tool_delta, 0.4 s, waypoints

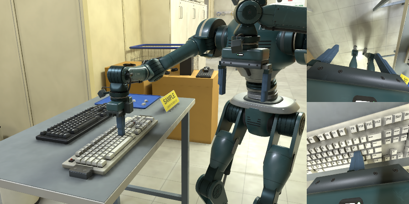R -127 375 931, -1 100 -1, 36 1 93, 0. L 235 190 726, 0 100 0, -72 0 70, 110. Base. Camera 419, -1 28 96, 100 3 0

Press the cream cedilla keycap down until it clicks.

R501503490499500500523 L502501501500500500500 B500500500
